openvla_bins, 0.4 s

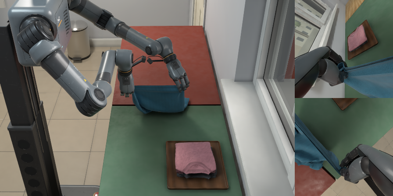R -92 -50 1864, -11 11 99, 11 99 -10, 0, tips 16 46 120, 24 58 125, 6 59 124, -13 53 121. L 157 -47 1853, 32 77 56, -36 -45 82, 0, tips 17 -43 121, 24 -56 124, 6 -55 123, -13 -51 121. Base. Camera 1224, -1 -81 -58

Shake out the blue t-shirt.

127 187 119 139 142 138 0 128 128 128 128 128 128 128 128 128 128 128 128 127 186 118 136 131 126 0 128 128 128 128 128 128 128 128 128 128 128 128 128 128 128
